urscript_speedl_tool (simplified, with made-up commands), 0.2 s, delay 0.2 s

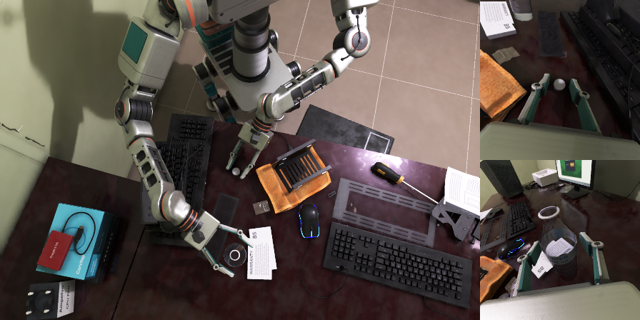R -7 981 -14, 74 42 -53, -58 0 -81, 90. L -13 1088 288, -43 64 -63, -83 0 56, 48. Camera 1111, 0 96 28, 100 0 0

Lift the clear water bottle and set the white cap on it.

right: speedl(in_tool([0.000, 0.000, -0.001, 0.00, 0.00, 0.00]), a=5)
right: rq_move(157)
left: speedl(in_tool([0.000, 0.000, 0.000, 0.00, 0.00, 0.00]), a=5)
left: rq_move(217)
